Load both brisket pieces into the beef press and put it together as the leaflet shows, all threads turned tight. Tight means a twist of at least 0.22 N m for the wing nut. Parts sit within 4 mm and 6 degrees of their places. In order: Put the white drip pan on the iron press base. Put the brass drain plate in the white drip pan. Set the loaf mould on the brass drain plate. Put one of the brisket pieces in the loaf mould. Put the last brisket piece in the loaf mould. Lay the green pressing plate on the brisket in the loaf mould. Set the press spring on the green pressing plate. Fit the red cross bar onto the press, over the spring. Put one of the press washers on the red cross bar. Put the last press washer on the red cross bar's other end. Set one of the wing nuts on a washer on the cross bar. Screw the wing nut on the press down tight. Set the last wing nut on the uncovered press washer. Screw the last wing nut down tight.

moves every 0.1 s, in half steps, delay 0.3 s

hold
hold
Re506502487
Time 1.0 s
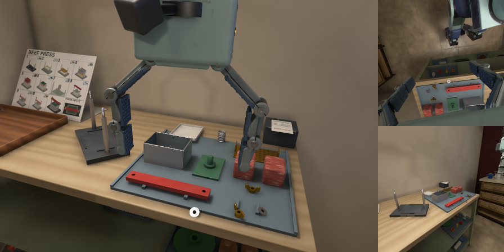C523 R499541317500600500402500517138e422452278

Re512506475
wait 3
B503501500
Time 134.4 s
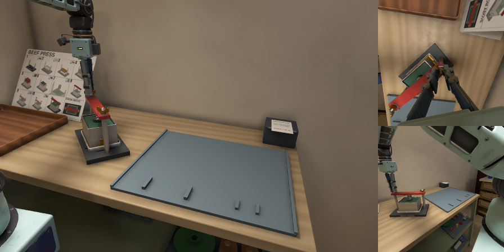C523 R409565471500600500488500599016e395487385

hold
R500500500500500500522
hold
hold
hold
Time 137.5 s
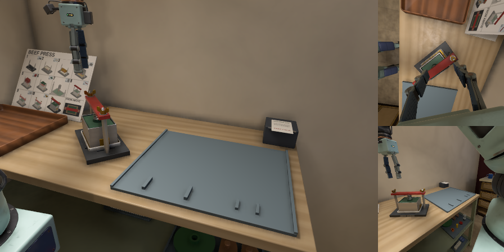C523 R410540459500600500485500599070e396474372

done
